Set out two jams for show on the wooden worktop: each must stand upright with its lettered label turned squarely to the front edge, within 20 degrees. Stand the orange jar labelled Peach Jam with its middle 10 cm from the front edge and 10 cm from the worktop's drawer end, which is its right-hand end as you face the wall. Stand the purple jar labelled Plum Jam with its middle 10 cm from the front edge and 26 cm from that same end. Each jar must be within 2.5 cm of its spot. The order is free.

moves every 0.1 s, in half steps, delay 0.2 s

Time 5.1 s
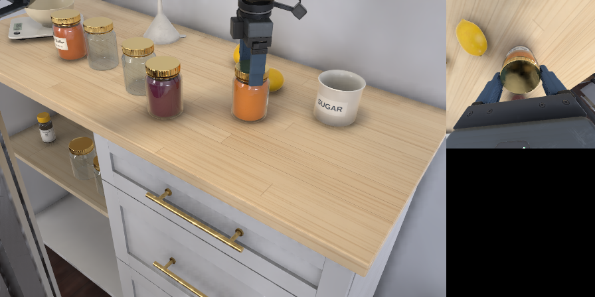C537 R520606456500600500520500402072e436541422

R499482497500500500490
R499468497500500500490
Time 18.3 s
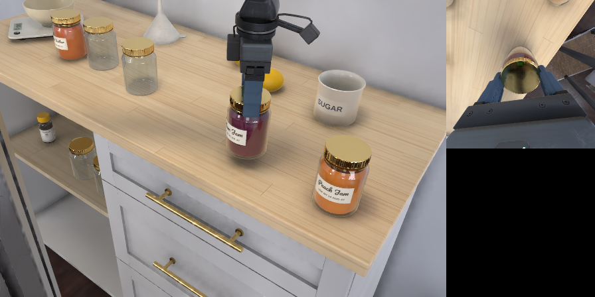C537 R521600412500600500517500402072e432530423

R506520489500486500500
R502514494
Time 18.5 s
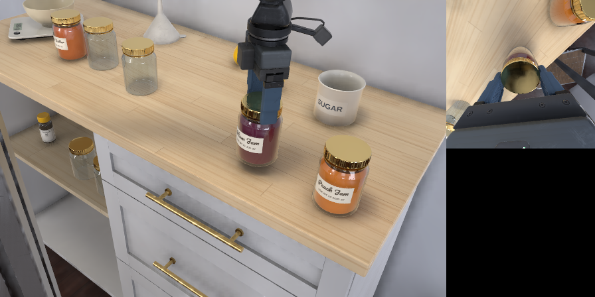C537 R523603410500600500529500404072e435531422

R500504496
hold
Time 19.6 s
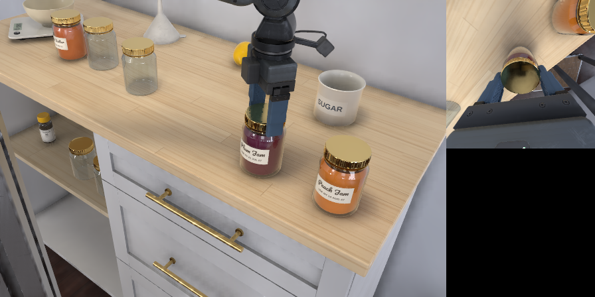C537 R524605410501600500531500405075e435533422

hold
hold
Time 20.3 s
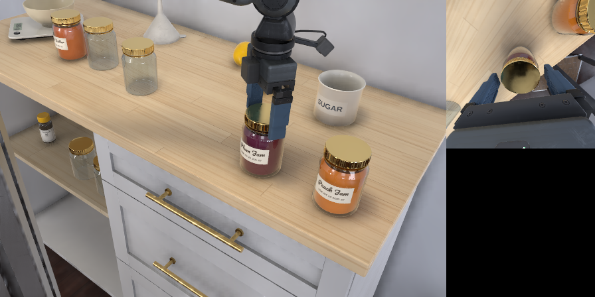C537 R524604409501600500531500405094e435532422

R479414488
R467420481
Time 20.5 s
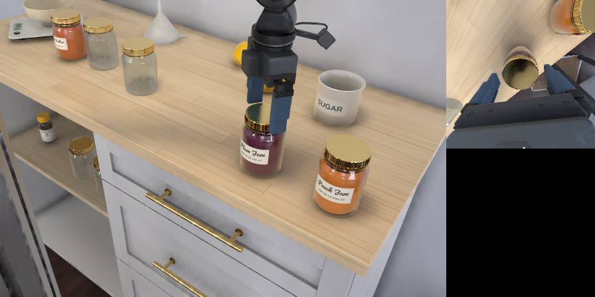C537 R523596409501600500531500405094e434527422

R464440478501500503500
R471460480
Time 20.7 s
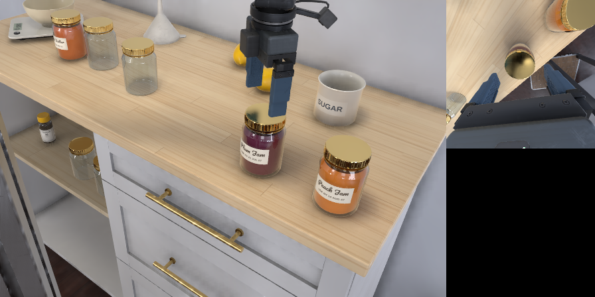C537 R521589408501600500531500405094e430522422

R483480489
R494490493
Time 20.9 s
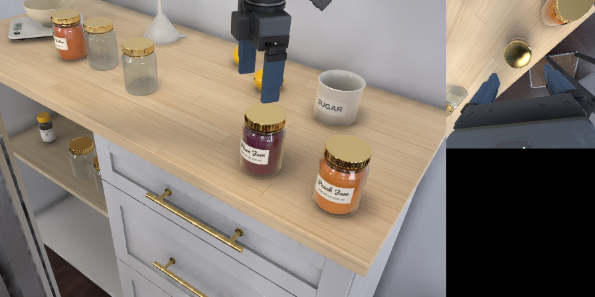C537 R517583406500600501531501405094e428519422

hold
hold
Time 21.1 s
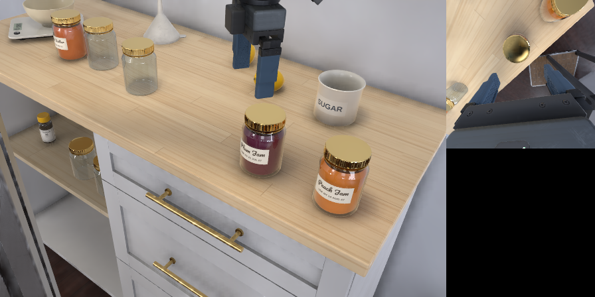C537 R516582405500600500531500405094e427518422

hold
hold
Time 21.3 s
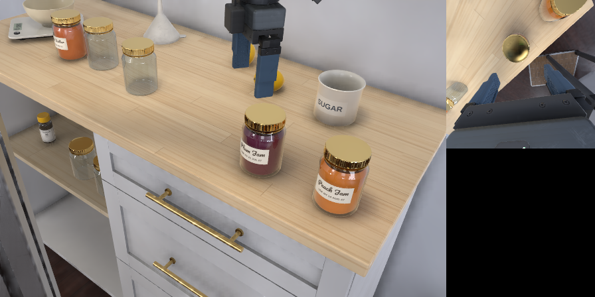C537 R516582405500600500531500405094e428518422

hold
hold
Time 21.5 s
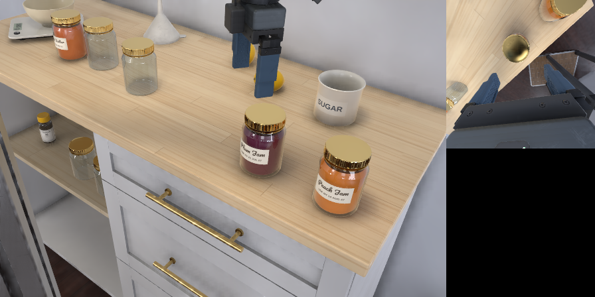C537 R516582405500600500531500405094e428518422

hold
hold
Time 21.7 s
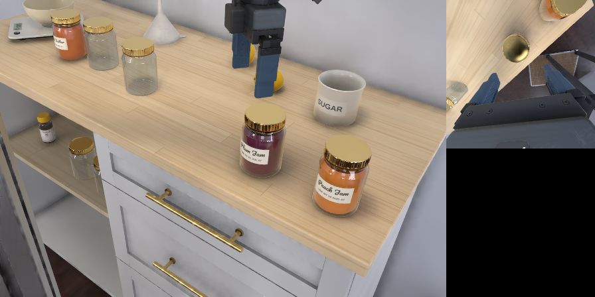C537 R516582405500600500531500405094e428518422

hold
R499496497
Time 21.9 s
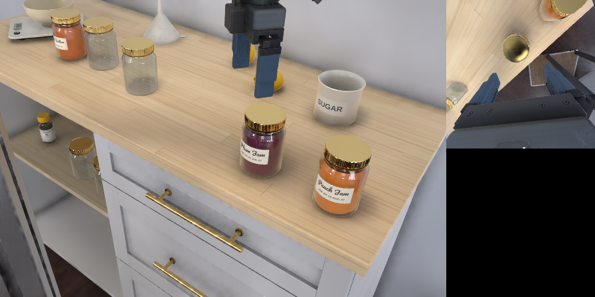C537 R516582405500600500531500405094e428518422

hold
hold
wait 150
done
